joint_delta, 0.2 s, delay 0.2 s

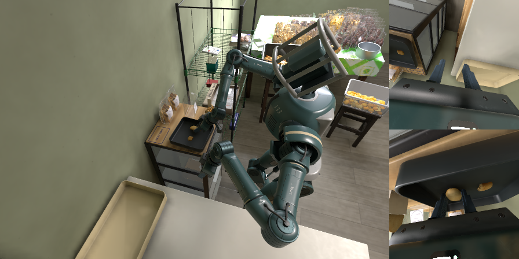R joints 105 11 -128 104 -127 64 -62, 520 -51 913, 63 -9 -77, 14 99 0, 33. L joints 110 83 -99 134 -99 79 -133, 394 305 1047, 41 -4 -91, 9 100 0, 42. Torso joints 410. Base. Camera 237 780 1874, 23 -63 -74, -96 -26 -8

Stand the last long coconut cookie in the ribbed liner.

R516506508509516504489499 B500500500
